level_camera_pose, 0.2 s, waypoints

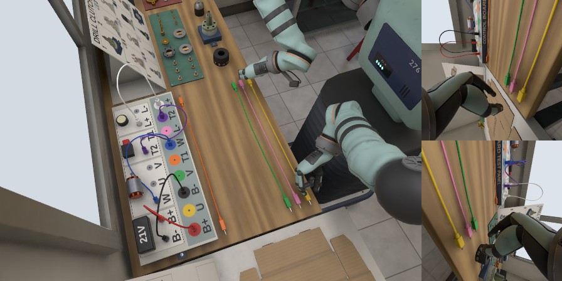R 99 680 595, -21 74 63, -95 1 -33, 11, tips 13 23 105, 13 56 105, 5 37 62. L 241 679 193, 20 74 -64, 96 0 29, 10, tips 12 -23 105, 13 -56 106, 5 -37 62. Base. Camera 746, -3 89 45, 100 3 0
R525670399479574563405501467011t500500500i500500500m500500500 L560670298520574436596500529010t500500500i500500500m500500500 B500500500

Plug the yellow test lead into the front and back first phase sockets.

R529675399479571567405500469011 L561675301521572434595500531010
